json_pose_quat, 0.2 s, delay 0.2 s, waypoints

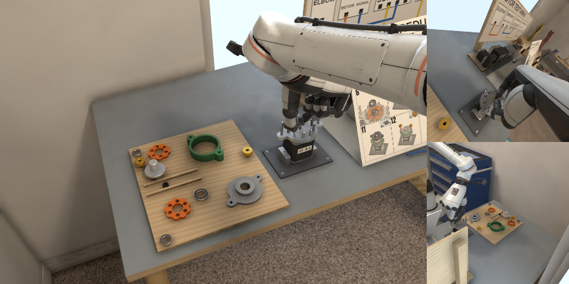R 551 -156 107, 1 -1 -100, 15 -99 1, 0, tips 25 53 154, 26 81 157, 9 63 94, -14 59 84, -30 57 76. Camera 107 315 635, 65 -35 -67, -53 -85 -7
{"arm": {"position": [0.551, -0.156, 0.107], "rotation": [0.004, 0.997, 0.076, 0.004], "gripper": 0.000, "thumb": [0.025, 0.053, 0.154], "index": [0.026, 0.081, 0.157], "middle": [0.009, 0.063, 0.094], "ring": [-0.014, 0.059, 0.084], "little": [-0.030, 0.057, 0.076]}}

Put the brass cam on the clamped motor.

{"arm": {"position": [0.551, -0.156, 0.104], "rotation": [0.003, 0.997, 0.075, 0.004], "thumb": [0.025, 0.055, 0.153], "index": [0.026, 0.079, 0.156], "middle": [0.009, 0.063, 0.093]}}
